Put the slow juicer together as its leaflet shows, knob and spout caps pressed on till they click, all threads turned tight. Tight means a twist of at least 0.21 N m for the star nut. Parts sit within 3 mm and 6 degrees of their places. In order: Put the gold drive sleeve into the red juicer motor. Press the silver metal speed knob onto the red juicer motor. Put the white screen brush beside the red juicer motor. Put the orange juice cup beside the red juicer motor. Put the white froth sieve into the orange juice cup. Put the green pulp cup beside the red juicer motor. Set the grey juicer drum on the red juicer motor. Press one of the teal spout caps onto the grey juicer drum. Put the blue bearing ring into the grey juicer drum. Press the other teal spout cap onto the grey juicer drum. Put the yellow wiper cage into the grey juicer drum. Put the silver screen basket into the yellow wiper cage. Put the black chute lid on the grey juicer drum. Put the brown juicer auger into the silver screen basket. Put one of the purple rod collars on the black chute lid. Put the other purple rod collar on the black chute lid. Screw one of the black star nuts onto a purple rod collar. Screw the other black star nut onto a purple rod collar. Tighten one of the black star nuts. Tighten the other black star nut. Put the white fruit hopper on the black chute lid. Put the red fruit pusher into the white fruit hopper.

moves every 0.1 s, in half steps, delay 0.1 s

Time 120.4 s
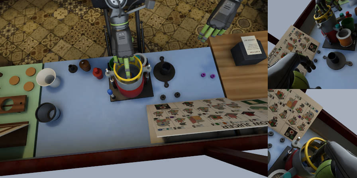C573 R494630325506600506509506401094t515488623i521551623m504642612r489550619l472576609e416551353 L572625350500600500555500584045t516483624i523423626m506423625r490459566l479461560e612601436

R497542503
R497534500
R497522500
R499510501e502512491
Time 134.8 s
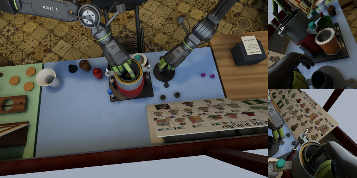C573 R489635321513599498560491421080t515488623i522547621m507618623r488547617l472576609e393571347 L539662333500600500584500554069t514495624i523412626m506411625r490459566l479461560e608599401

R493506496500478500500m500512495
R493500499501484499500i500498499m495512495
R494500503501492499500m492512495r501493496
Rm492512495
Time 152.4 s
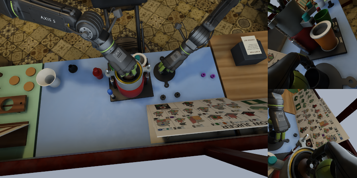C573 R492631312501600500582499442005t515536625i524556625m506556625r490543556l478542551e397570346 L539671333500600500584500555045t515484624i524424626m506423625r490457556l478458551e607602400

Rt500499500i500501500m500501500 L490442499500488500500
R497496503t500497500i500503500m500503500 L486418495500478500500
R497486503t500495500i500505500m500505500 L481404494499472499500
R496470502500502500500t500493500i500507500m500508500r500499502l500499501e502484507 L479398494500468500500
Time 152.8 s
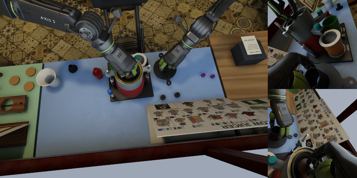C573 R492631312501600500582499443010t515534625i524559626m506558625r490543556l478542551e397571345 L537657332499600500577500564045t515484624i524424626m506423625r490457556l478458551e608599401

R490448505t500495500r500498506l501498505e495476514 L479396494500468500500e493456490
R480436506500502500500i500503500m500503500r500498505l500498504e484476518 L479394494500468500500
R454442512500502500500t500500499l501498506e460486526 L479394494500466500500
R428454515500504500500r500498503e438494535 L479394494500466500500
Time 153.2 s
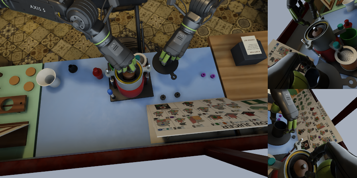C573 R489620313501600500581499442021t515529625i524565626m506565626r490541561l478540555e396566348 L533635330499600500559501581045t515484624i524424626m506423625r490457556l478458551e606590400

R410466520500504500500r500498503l501499504e424506541 L479394494501466499500
R405474521500504500500r500499503e421510547 L477394492501468499500
R403488522r500500502 L476398491500468500500
R403496522501504501500 L474400490500466500500
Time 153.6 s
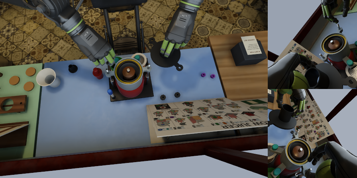C573 R470614316501600499580498439021t515529624i524565625m506565625r490539564l479539559e380567357 L529613328500600500537500593045t515484624i524424626m506423625r490457556l478458551e602579395

R402502524r500501501 L464404486500466500500
R400504522500504500500r500501501 L453410481500468500500
R400506522500504500500r500501501e435540565 L442414477500468500500e426426462
R402506524500504503500 L438416475500466500500e417424466
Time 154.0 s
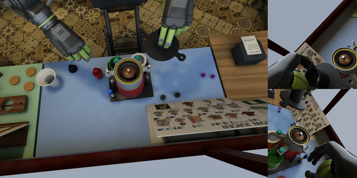C573 R448614321502600499578498437021t515529624i524565625m506565625r490540565l479539559e363575370 L521593325499600500512500599045t515484624i524424626m506423625r490457556l478458551e591565387

R405506523500504503500 L440418477499466499500e410432471
R406508522 L442424477499468499500e407440474
R407516521501504501500 L445446477500468500500e413454476
R409524522 L452478478499466501500e421468479
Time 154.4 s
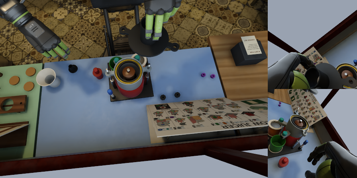C573 R427616325501600499576499435021t515529624i524565625m506565625r490540566l479539559e352586385 L507576319500600500487500599045t515484624i524424626m506423625r490457556l478458551e572550381

R412530522500504500500 L461528480499466501500e440488477
R419530520 L467566486499468499500t502481496m499509498e455502472
R438526517500502503500 L470590488500468500500e458512466
R458518510500502503500 L470594488500468500500e453516465
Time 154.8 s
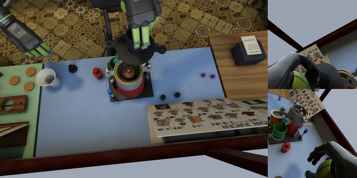C573 R408623329501600499574499433021t515529624i524565625m506565625r490540566l479539559e346599400 L498585315500600500463500593045t516484624i524424626m506423625r490457556l478458551e558547376

R480508506 L473590488500470500500e453520465
R494500503 L477582490499474501500e456522468
L486560495499484501500e472518477
L494536500500492500500
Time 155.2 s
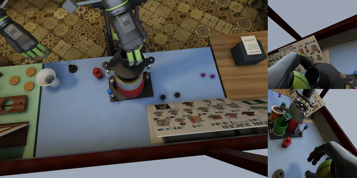C573 R403625330500600499574499432021t515529624i524565625m506565625r490540566l479539559e345603404 L492604312499600499444500583045t516483624i524424626m506423625r490457556l478458551e549551368

L500512503
hold
L501496501t500482497
hold
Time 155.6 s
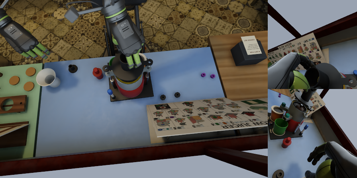C573 R403625330500600499574499432021t515529624i524565625m506565625r490540566l479539559e345603404 L492608312500600499442500582045t516483624i524424626m506423625r490457556l478458551e547553366

hold
hold
R506498503
hold
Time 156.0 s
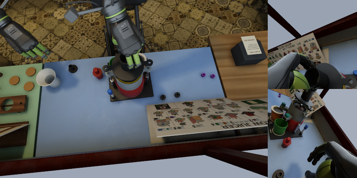C573 R403625330500600499574499432021t515529624i524565625m506565625r490540566l479539559e345603404 L491608311500600499443500582045t516483624i524424626m506423625r490457556l478458551e547553366

hold
R503496503
hold
hold
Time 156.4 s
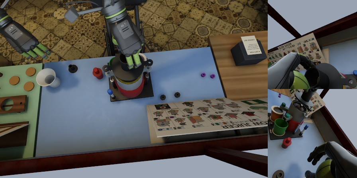C573 R404625330500600499574499432021t515529624i524565625m506565625r490540566l479539559e345603404 L491608311500600499443500582045t516483624i524424626m506423625r490457556l478458551e547553366

L502500504
L502504504
L502508504499502501500
L503510503
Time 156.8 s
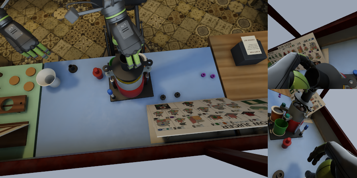C573 R404625330500600499574499432021t515529624i524565625m506565625r490540566l479539559e345603404 L491608312499600499443500582045t516483624i524424626m506423625r490457556l478458551e547553366

L503510503
L503508503
L500508503
L500508503
